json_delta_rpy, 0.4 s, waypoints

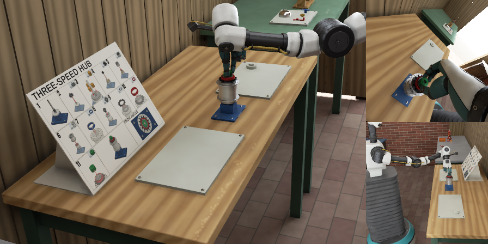R 623 -279 150, 0 0 -100, -29 -96 0, 18, tips 16 30 124, 23 65 125, 5 61 124, -10 43 56, -22 42 51. Base. Camera 751 1228 735, 2 -89 -45, -100 1 -6

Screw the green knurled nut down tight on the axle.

{"arm": {"position": {"x": 1.1, "y": -0.1, "z": 1.1}, "rotation": {"roll": 0.0, "pitch": 0.0, "yaw": -0.1}, "grip": 0.27, "thumb": {"thumb_x": -0.6, "thumb_y": -5.0, "thumb_z": 0.2}, "index": {"index_x": 0.2, "index_y": 4.7, "index_z": 0.3}, "middle": {"middle_x": 0.0, "middle_y": 4.7, "middle_z": 0.5}, "ring": {"ring_x": -0.2, "ring_y": 0.1, "ring_z": -0.4}, "little": {"little_x": 0.6, "little_y": -0.7, "little_z": 0.4}}, "base": {"forward": 0.0, "left": -0.1, "turn_left": 0.0}}
